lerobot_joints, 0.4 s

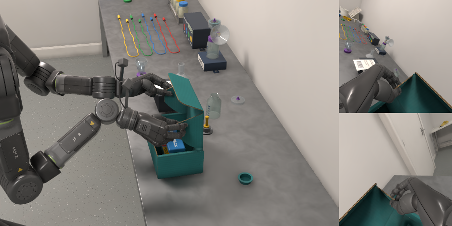R joints -2 -1 -13 118 -50 -61 121, 489 -234 183, 92 12 -37, 13 -99 0, 0, tips 17 40 124, 25 55 126, 6 54 122, -10 43 56, -22 42 51. L joints 29 5 -57 96 -38 -72 142, 538 -44 183, 76 -54 -37, -59 -81 -1, 0, tips 17 -37 124, 23 -53 126, 6 -51 124, -10 -43 56, -22 -41 51. Torso joints 373. Base. Camera -12 -1252 1009, 34 75 -57, 91 -41 0
{"right_j1.pos": -2.1, "right_j2.pos": -0.9, "right_j3.pos": -12.7, "right_j4.pos": 118.4, "right_j5.pos": -50.5, "right_j6.pos": -60.9, "right_j7.pos": 121.3, "right_grip.pos": 0, "right_thumb_x.pos": 17.4, "right_thumb_y.pos": 39.6, "right_thumb_z.pos": 123.9, "right_index_x.pos": 25.2, "right_index_y.pos": 54.7, "right_index_z.pos": 125.6, "right_middle_x.pos": 5.8, "right_middle_y.pos": 53.7, "right_middle_z.pos": 122.2, "right_ring_x.pos": -10.3, "right_ring_y.pos": 42.9, "right_ring_z.pos": 55.6, "right_little_x.pos": -21.9, "right_little_y.pos": 41.8, "right_little_z.pos": 50.9, "left_j1.pos": 28.6, "left_j2.pos": 5.1, "left_j3.pos": -57.2, "left_j4.pos": 96.2, "left_j5.pos": -38.1, "left_j6.pos": -72.0, "left_j7.pos": 142.0, "left_grip.pos": 0, "left_thumb_x.pos": 16.6, "left_thumb_y.pos": -37.3, "left_thumb_z.pos": 123.8, "left_index_x.pos": 23.5, "left_index_y.pos": -52.8, "left_index_z.pos": 125.7, "left_middle_x.pos": 5.7, "left_middle_y.pos": -51.4, "left_middle_z.pos": 123.8, "left_ring_x.pos": -10.1, "left_ring_y.pos": -43.1, "left_ring_z.pos": 55.9, "left_little_x.pos": -21.8, "left_little_y.pos": -41.4, "left_little_z.pos": 51.0, "t1.pos": 372.8, "forward.pos": 0.0, "left.pos": 0.0, "turn_left.pos": 0.0}

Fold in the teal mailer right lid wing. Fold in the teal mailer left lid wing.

{"right_j1.pos": -5.5, "right_j2.pos": 6.1, "right_j3.pos": -19.6, "right_j4.pos": 118.4, "right_j5.pos": -52.9, "right_j6.pos": -63.8, "right_j7.pos": 131.5, "right_grip.pos": 0, "right_thumb_x.pos": 16.9, "right_thumb_y.pos": 54.9, "right_thumb_z.pos": 117.6, "right_index_x.pos": 21.8, "right_index_y.pos": 43.6, "right_index_z.pos": 121.1, "right_middle_x.pos": 5.8, "right_middle_y.pos": 51.8, "right_middle_z.pos": 122.3, "right_ring_x.pos": -10.1, "right_ring_y.pos": 42.3, "right_ring_z.pos": 55.7, "right_little_x.pos": -21.5, "right_little_y.pos": 41.7, "right_little_z.pos": 50.8, "left_j1.pos": 24.8, "left_j2.pos": 6.7, "left_j3.pos": -59.5, "left_j4.pos": 97.8, "left_j5.pos": -40.7, "left_j6.pos": -71.0, "left_j7.pos": 144.7, "left_grip.pos": 0, "left_thumb_x.pos": 17.0, "left_thumb_y.pos": -53.8, "left_thumb_z.pos": 117.3, "left_index_x.pos": 21.1, "left_index_y.pos": -42.7, "left_index_z.pos": 121.8, "left_middle_x.pos": 5.4, "left_middle_y.pos": -45.8, "left_middle_z.pos": 120.6, "left_ring_x.pos": -10.4, "left_ring_y.pos": -42.6, "left_ring_z.pos": 56.0, "left_little_x.pos": -21.4, "left_little_y.pos": -41.4, "left_little_z.pos": 51.0, "t1.pos": 371.7, "forward.pos": 0.0, "left.pos": -0.1, "turn_left.pos": 0.0}
